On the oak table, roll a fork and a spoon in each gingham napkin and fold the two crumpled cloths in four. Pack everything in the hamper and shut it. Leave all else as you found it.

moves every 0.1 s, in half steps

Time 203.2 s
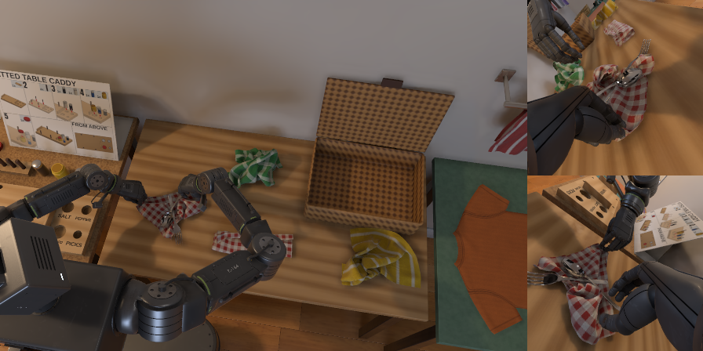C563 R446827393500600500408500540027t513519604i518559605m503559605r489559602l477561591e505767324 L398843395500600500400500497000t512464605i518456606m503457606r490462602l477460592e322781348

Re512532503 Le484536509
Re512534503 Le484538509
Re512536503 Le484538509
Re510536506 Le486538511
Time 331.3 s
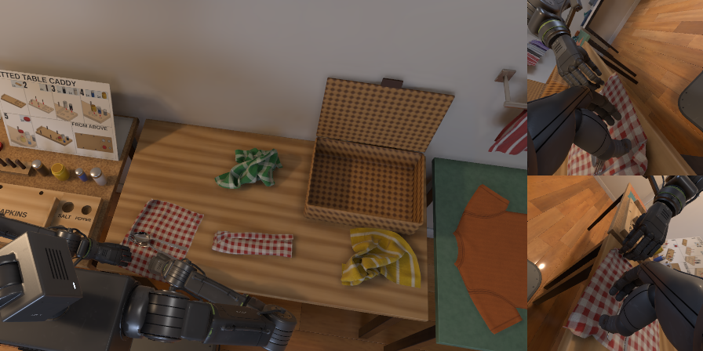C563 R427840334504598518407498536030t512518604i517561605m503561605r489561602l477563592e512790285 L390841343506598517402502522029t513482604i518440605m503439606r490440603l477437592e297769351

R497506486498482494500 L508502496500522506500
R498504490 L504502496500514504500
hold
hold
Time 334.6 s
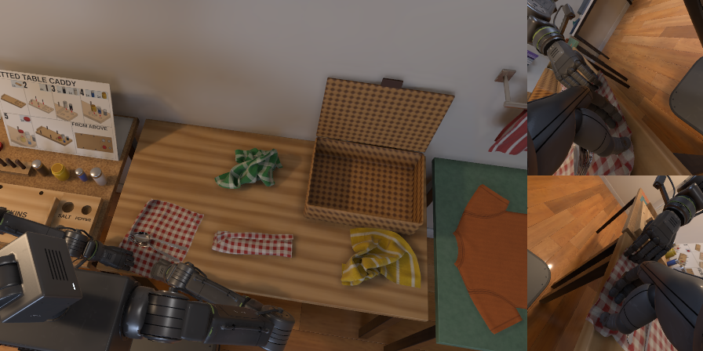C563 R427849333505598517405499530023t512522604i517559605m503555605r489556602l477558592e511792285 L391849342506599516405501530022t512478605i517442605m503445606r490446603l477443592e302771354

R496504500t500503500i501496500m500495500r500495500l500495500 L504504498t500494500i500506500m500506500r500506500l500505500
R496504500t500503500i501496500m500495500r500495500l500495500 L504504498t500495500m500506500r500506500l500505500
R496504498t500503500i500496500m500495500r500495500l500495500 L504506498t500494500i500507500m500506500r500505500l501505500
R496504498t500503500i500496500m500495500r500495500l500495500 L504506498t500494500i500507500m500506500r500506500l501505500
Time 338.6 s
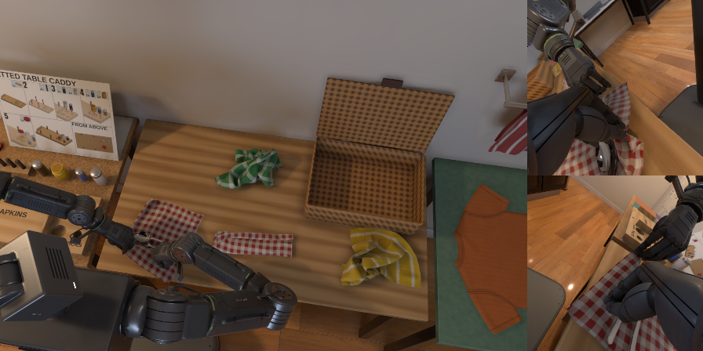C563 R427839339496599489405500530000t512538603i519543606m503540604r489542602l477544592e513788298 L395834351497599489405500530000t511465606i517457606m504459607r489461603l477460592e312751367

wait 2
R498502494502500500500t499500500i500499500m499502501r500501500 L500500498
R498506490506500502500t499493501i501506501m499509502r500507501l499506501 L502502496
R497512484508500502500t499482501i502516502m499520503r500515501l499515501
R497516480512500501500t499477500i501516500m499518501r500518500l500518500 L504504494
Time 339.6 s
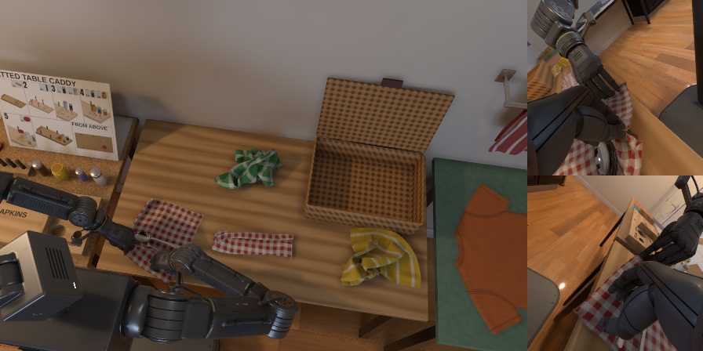C563 R427843335495600499405495530035t512515603i519564606m503562606r489562602l477562592e513788292 L396835350497599489405500530000t511465606i516457606m504459607r489461603l477460592e313752368

R497522486508500502500t501501501 L502504496
R500524490 L504504496
R498526492 L504504496
R498524494i499499500 L504504494
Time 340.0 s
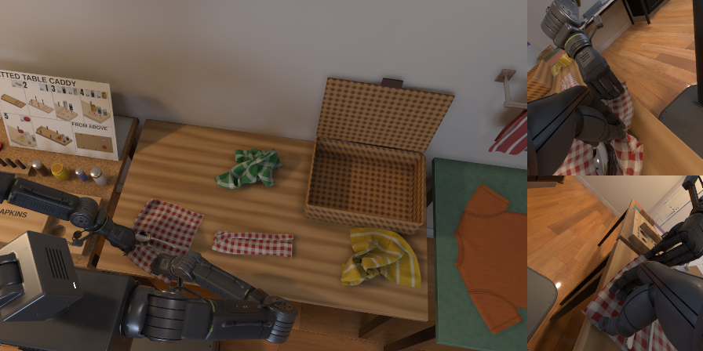C563 R426847334494600502405494529035t512516604i518563606m503563606r489563602l477564591e513789290 L396835350497599489405500530000t511465606i516457606m504459607r489461603l477460592e314753368

R498520496
R500514496
R500508498
L500500498
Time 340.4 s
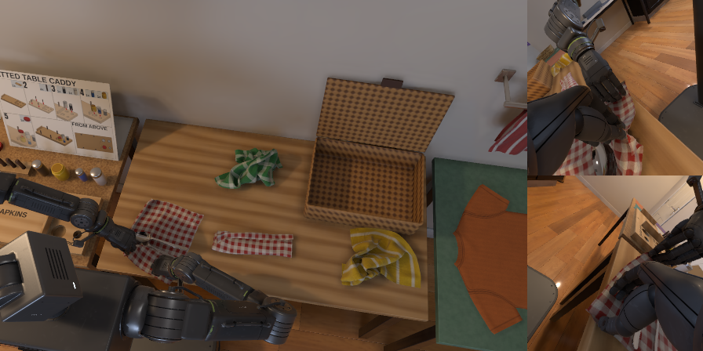C563 R426849333494600502405494529034t512516604i517562606m503563606r489563602l477564591e513790289 L397836349497599489405500530000t511466606i516457605m504459607r489461603l477460592e314753368

hold
hold
Rt501500501
R498506498t500504501i500493500m501494500r500495500l500494500
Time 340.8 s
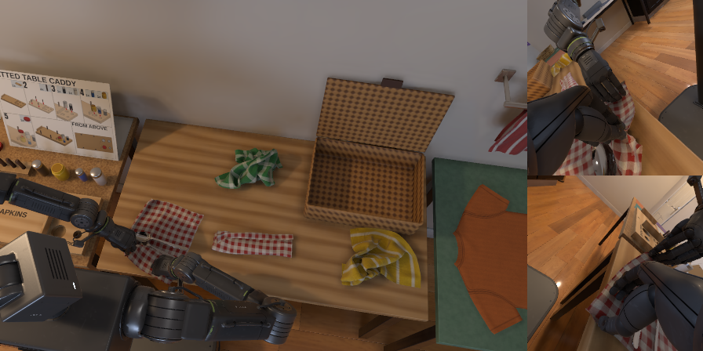C563 R426849334495600502405494529033t512516604i517562606m503563606r489563602l477564591e513790290 L397836349497599489405500530000t511466606i516457605m504459607r489461603l477460592e314753368

hold
Rt500505500i500492500r500495500
Rt500506500i500492500m500494500r500495500l500495500
Rt500507500i500493500m500494500r500495500l500495500
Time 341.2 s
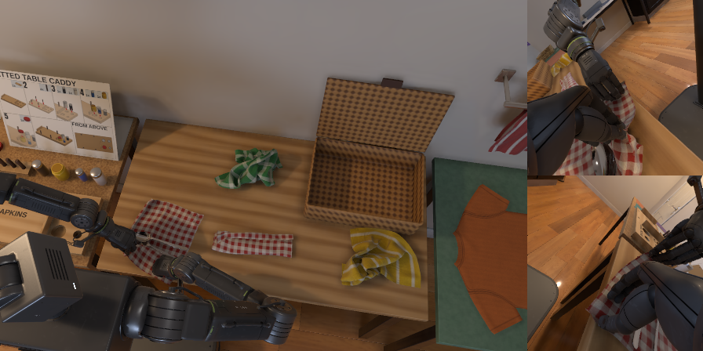C563 R426849333495600502405494530024t512517605i517552606m504555606r489556602l477557592e513790290 L397836349497599489405500530000t512466606i516458605m504459607r489461603l477460592e314753368

R496508498i500492499r500495500l500495500
Rt501508499i500492499m500494499r500495500l500495500
Rt501509499i500493499m500494499r500495500l500495500
Rt501510499i500495500m500495500r500495500l500495500
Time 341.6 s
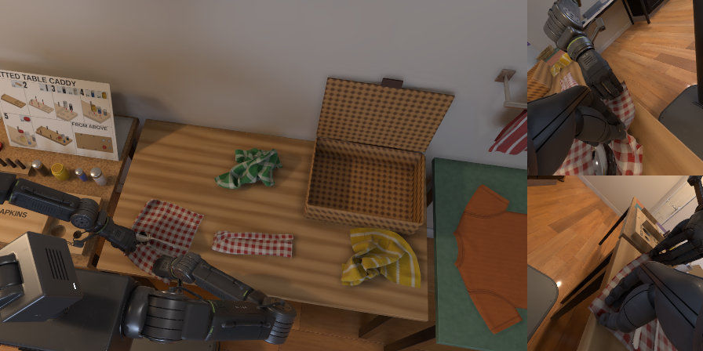C563 R426849333495600502405494530012t512521605i517544605m504548605r489550602l477551592e512790290 L397836349497599489405500530000t511466606i516458605m504459607r489461603l477460592e314753368

Ri500495499m500496500r500495500l500495500
Rt501507500i500495499m500496501r500495500l500495500
Rt501507500m500495500r500495500l500495500
Rt501507500m500495500r500495500l500495500
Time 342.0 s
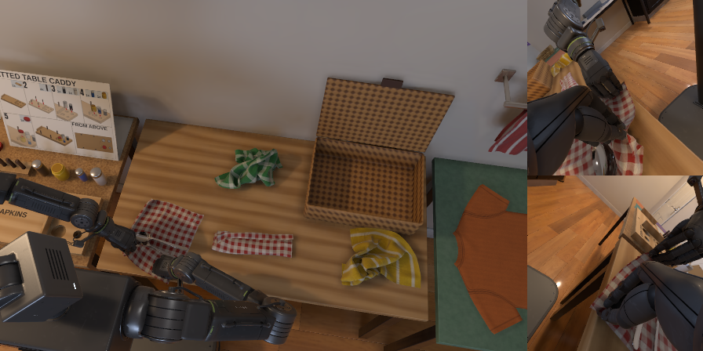C563 R426849333495600502405494529002t512527605i517539604m504543606r489544602l476545592e512790290 L397836349497599489405500530000t511466606i516458605m504459607r489461603l477460592e314753368

Rt501508499m500494499r500495500l500495500
Rt501509499r500495500l500496500
Rt501509499
Rt501508498
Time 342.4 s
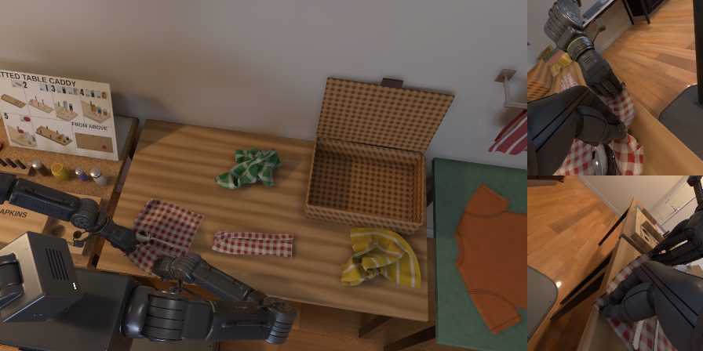C563 R426849333494600502405494529000t512530606i517540605m504539605r489539602l476540592e512790290 L397836349497599489405500530000t511466606i516458605m504459607r489461603l477460592e314753368

Rt502520493i499492497m500495498
Rt504529486i498486493m501492496
Rt505532483i498483491m501491495
hold
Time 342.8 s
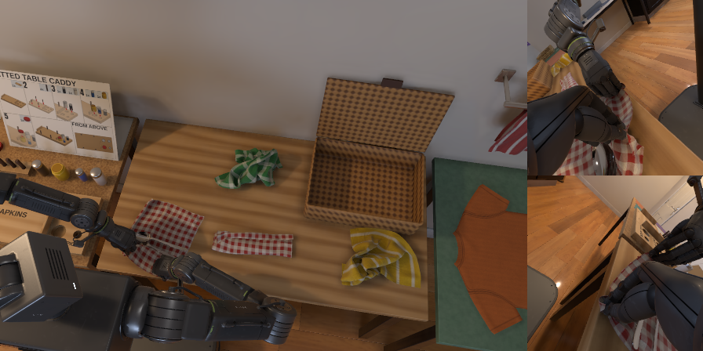C563 R426849334494600502405494529000t512533605i518539604m503538605r489538602l476540592e512790290 L397836349497599489405500530000t511466606i516458605m504459607r489461603l477460592e314753368

hold
R496506498
hold
R496506498t505527486
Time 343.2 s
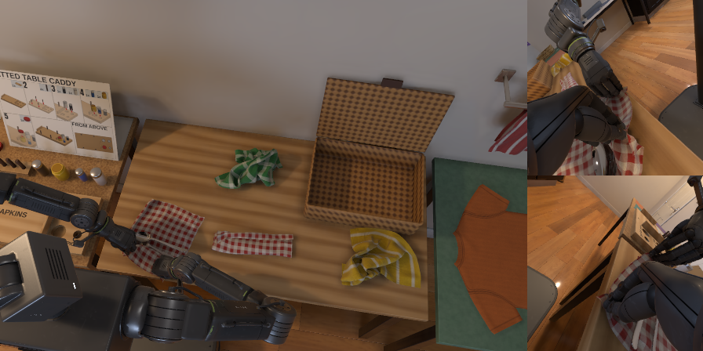C563 R426849334494600503405494529000t511537603i518537604m503539606r489538602l476540592e512790290 L397836349497599489405500530000t511466606i516458605m504459607r489461603l477460592e314753368

R496506500
hold
R496506500
R496506498
R496506498
R496506498
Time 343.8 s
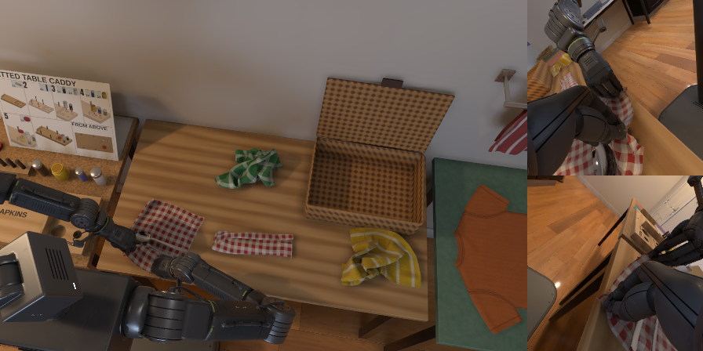C563 R425849334494600503405493529000t511538604i518537604m503540606r489538602l476540592e512791290 L397836349497599489405500530000t511466606i516458605m504459607r489461603l477460592e314753368

R496506498
R496506498
R496506498
R496506498
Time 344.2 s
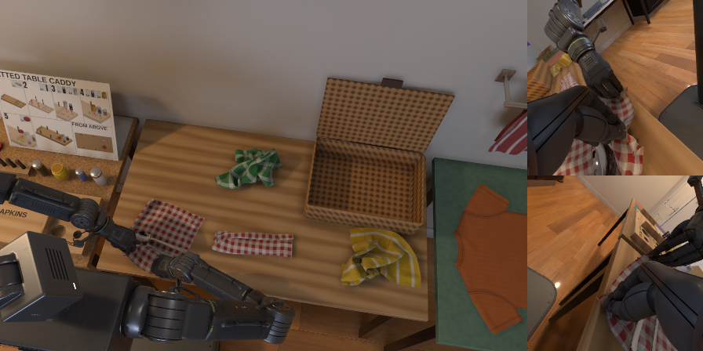C563 R425849334494600503405493529000t511538604i518537604m503540606r489538602l476540592e512791290 L397836349497599489405500530000t511466606i516458605m504459607r489461603l477460592e314753368

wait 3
R500502498
R500496500
R500488500
R502482502
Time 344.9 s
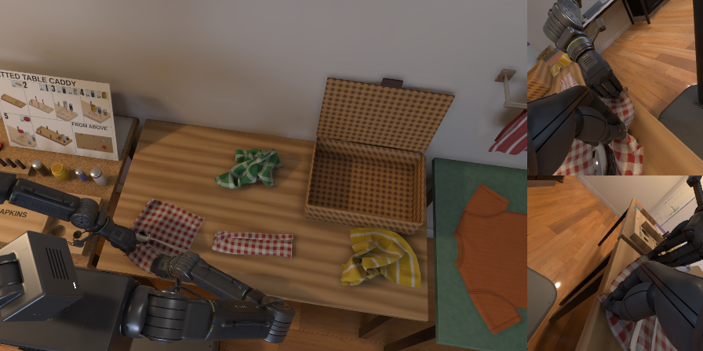C563 R425849334494600502405494529000t511539603i518537604m503541607r489538602l476540592e512791290 L397836349497599489405500530000t511466606i516458605m504459607r489461603l477460592e314753368

R502476504496500498500
R504474508494500498500
R505476512490500496500
R505478514488500497500 L500500498
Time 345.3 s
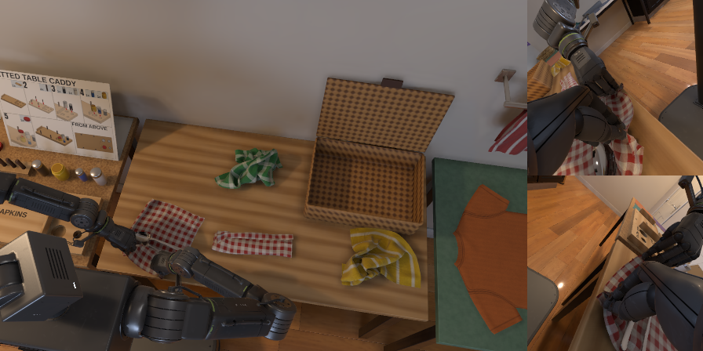C563 R426845336495600499405496530000t511539603i518537604m503541607r489538602l476540592e512790292 L397836349497599489405500530000t511466606i516458605m504459607r489461603l477460592e314753368

R505478514488500497500
R505480512488500499500
R504484510490500498500
R502488508492500498500
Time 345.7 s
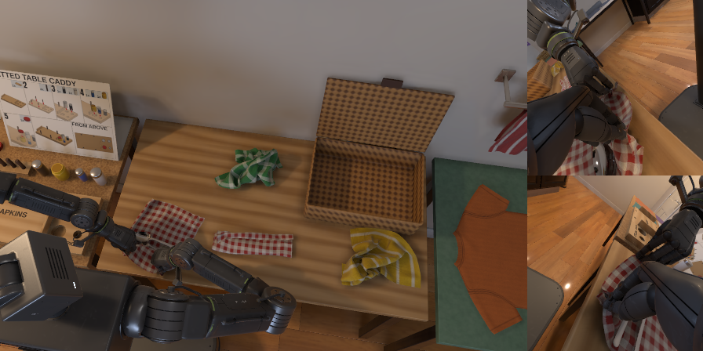C563 R426842337496600492405499530000t511539603i518537604m503541607r489538602l476540592e512789296 L397836349497599489405500530000t511466606i516458605m504459607r489461603l477460592e314753368

R500492506494500498500
R500496502
hold
hold
hold
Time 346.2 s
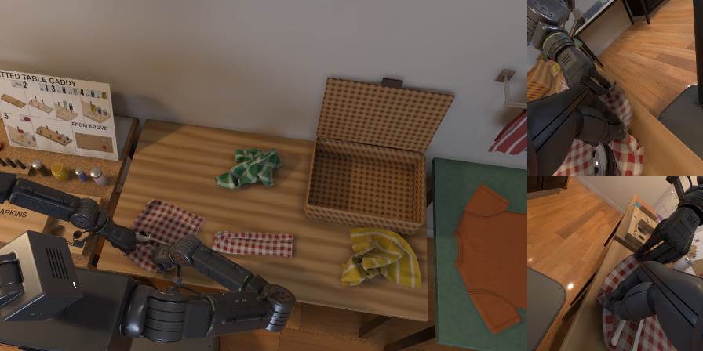C563 R427841338497599490405500530000t511539603i518537604m503541607r489538602l476540592e512789297 L397836349497599489405500530000t511466606i516458605m504459607r489461603l477460592e314753368

R502496504498500500500 L498496506496500502500
R505494512494500502500 L499494516494500502500
R509490522488500505500 L497488526490500502500
R513488527484500505500 L498486534488500505500
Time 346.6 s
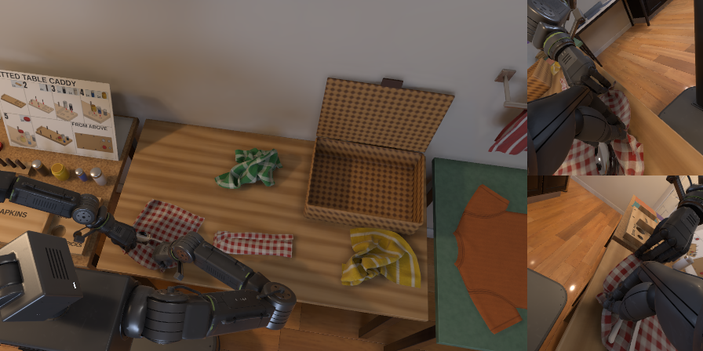C563 R428840340496599486405500530000t511539603i518537604m503541607r489538602l476540592e512788298 L397835352496599486405500530000t511466606i516458605m504459607r489461603l477460592e314753368

R514488533482500505500 L496484538484500505500
R514488533482500505500 L498484542484500505500
R514490535480500507500e498492534 L498486542482500505500
R514492533480500507500 L502490544482500505500
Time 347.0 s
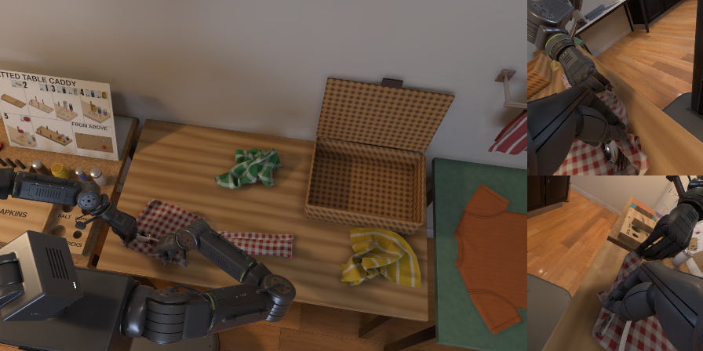C563 R430839345492597476405500530000t511539603i518537604m503541607r489538602l476540592e512787303 L396832358493597477405500530000t511466606i516458605m504459607r489461603l477460592e314754368

R513498531478500507500 L504496544480500507500t503480493
R513500531478500507500 L508502546478500507500
R511504532476500507500 L510506544478500507500t503477492i500512495m500508496e537518512
R511506530476500507500 L510510544478500507500t504474489i500513494m500509495
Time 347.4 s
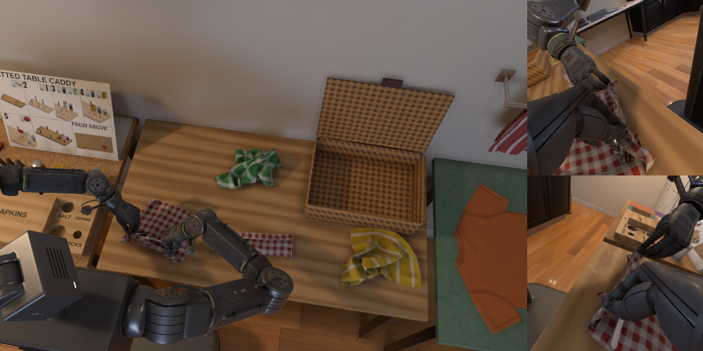C563 R432839350489593464404500530000t511539603i518537604m503541607r489538602l476540592e510787308 L397833365489593465405500530000t511466606i516458605m503459607r489461603l477460592e318758369

R509508528476500507500 L510514542478500507500t504471488i500515494m501510495
R509510526478500507500 L512520540478500507500t505468485i500516492m502510494
R509512526478500507500 L512526536476500507500t506466484i499516492m503511494
R509514524478500507500 L512530534476498507500t506465483i499517492
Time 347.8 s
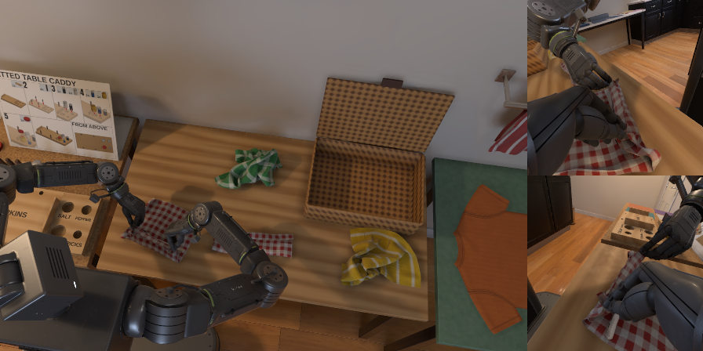C563 R433840354485587452404500530000t511539603i518537604m503541607r489538602l476540592e507789312 L399836372485587453405500530000t510465605i517458605m503459607r489461603l477460592e326762371

R507514522478500507500 L509532530476500507500
R507516520478500505500e475504533 L509534528476500507500t506466483i498518491
R505516518478500505500e478500535 L507534524478500507500
R505516516480500505500e480498535 L507534518480500507500
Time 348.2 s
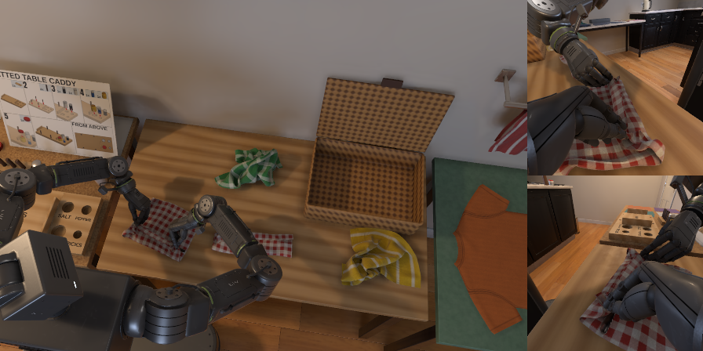C563 R434843357482579442404500529000t511539603i518537604m503541607r489538602l476540592e503790317 L400841376482580442405500530000t511465605i518459605m503459607r489461603l477460592e336769371

R505514512484500505500e483498529 L505530514484500505500
R502510508488500505500e487496525 L504522508486500505500
R500506504492502502500 L502514504t504473489i498514494m501510495
L500506500t503481493i499509496m501508496
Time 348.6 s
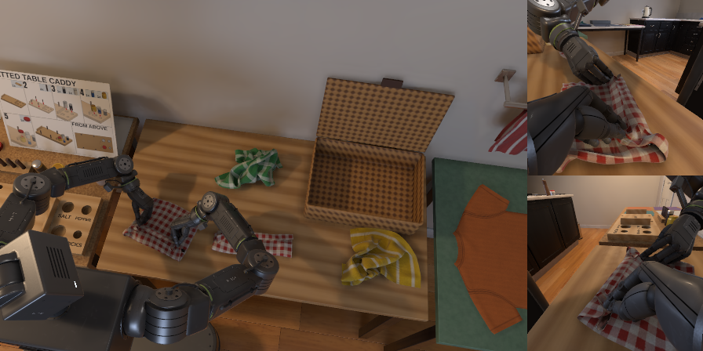C563 R435845359480575437405500530000t511539603i518537604m503541607r489538602l476540592e501790320 L401845377480575436405500530000t511465605i518458605m503459607r489461603l477460592e344774370

R500500500
hold
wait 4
R500498498496498500500 L500498498498500500500
R500498500494498502500e493496514 L500498500496500500500
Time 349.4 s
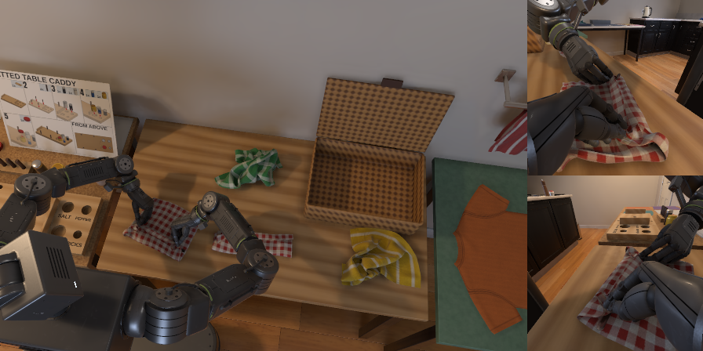C563 R435845359480574436405500530000t511539603i518537604m503541607r489538602l476540592e501790321 L401845378480574436405500530000t512465606i520459605m504458607r489461603l477460592e345774370

R500496502490500504500e491492518 L500498500492500502500e526500501
R500496504486500505500 L498496500490500502500e532494503
R500496504484500505500e487494523 L500496498488502503500e546480508
R500496504484500505500 L500496500490500502500e553472512
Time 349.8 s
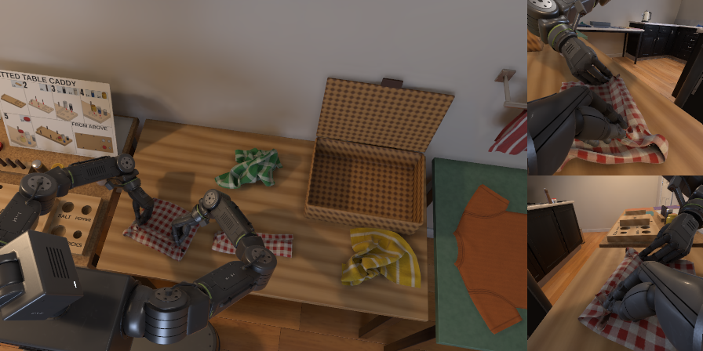C563 R435844359478569431405500530000t511539603i518537604m503541607r489538602l476540592e500789323 L401845378479571433405500530000t512465606i520459605m504458607r489461603l477460592e349773370

R500496504484500505500e485494525 L500496502
R500496504484500505500 L498494504498498502500i497509496
R498496504486500505500e485492523
R498496504486500503500 L496496496498500502500
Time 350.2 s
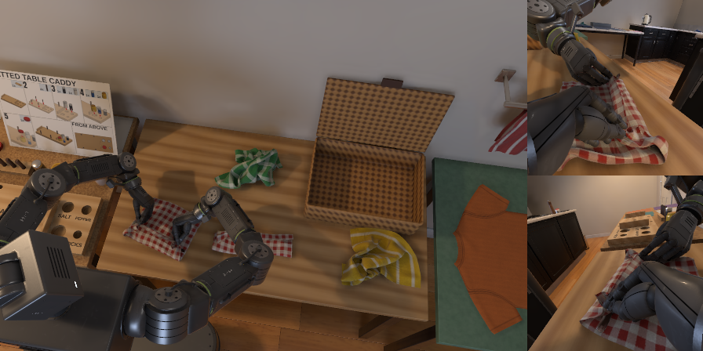C563 R435843360476562425405499530000t511539603i518537604m503541607r489538602l476540592e498788327 L401844378479569431404500530000t511465605i518458605m504458607r489461603l477460592e354770371

R498496502490500502500e489492521 L498496494
R500498502492500502500 L498496494498500502500i499510496
R500498500494500502500
hold
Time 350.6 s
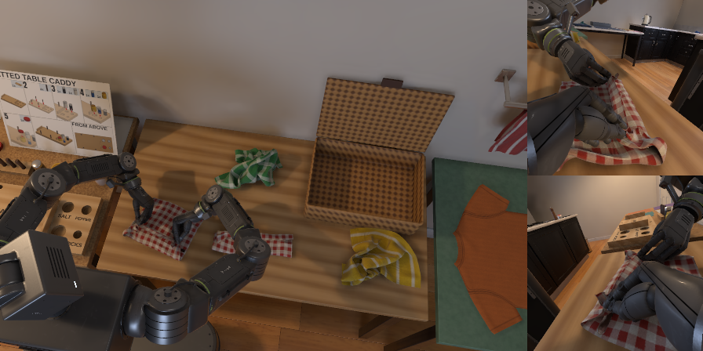C563 R435843361476558422405500530000t511539603i518537604m503541607r489538602l476540592e496787329 L401844378478568430404499530000t511465606i519459605m504458608r489461603l477460592e354770372

hold
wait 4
Rt505521489i498489494m501492495r500502500l500501500 Lt502484494i498507497m500506496r500499500l500498500
Rt503505496i500502500m500503498r499509501l499508501 Lt502496498i499497500m499497498r499491501l498492501
Rt502487501i501515502m500513499r499516501l499516501 Lt501510499i499487500m500487498r499483500l499483501
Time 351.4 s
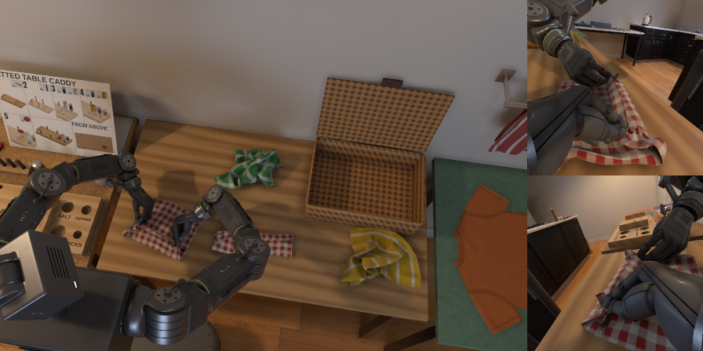C563 R435843361475557422405500530000t510540603i518538604m503541606r489541602l476542592e496787329 L401844378478568430404499530000t511464605i519458605m503457607r489460603l476458592e354770372

Rt502480502i501518502m501516499r500515500l500518500 Lt501516499i500484500m500486499r500483500l500482500
Rm500512500l501512500 Lt501518499i499485499m501488499r501490499l501488500
Ri499511500m500509500r501507499l501506499 Lt500510500i499491500m500492500r501493499l501494499
Rm500504500r501505500l501503499 Li499497500l501497499
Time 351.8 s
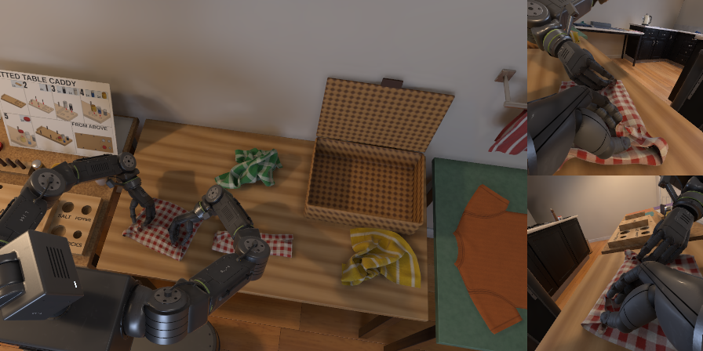C563 R435843361475557422405500530022t512521605i519556606m503556605r489556602l476559592e496787329 L401844378478568430404499530026t513480604i518441605m503443605r490444602l476441592e354770372

Lm500498500r500497500
Rr500502500
Rl500501500
hold
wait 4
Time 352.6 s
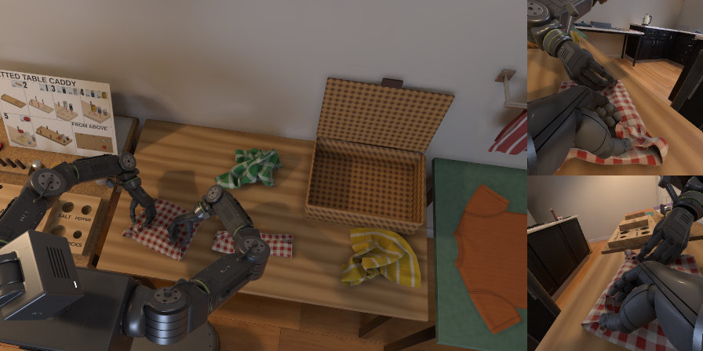C563 R435843361475557422405500530027t513520605i518559605m503559605r489560602l477561591e496787329 L401844378478568430404499530027t513481605i518441605m503441605r490441602l477439591e354770372

hold
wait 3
R500492500508500498500e510486504 L498490500504500498500
R500484500514500495500e520476503 L496480504510500496500
R502474502524500493500e534462500 L494468504518500493500
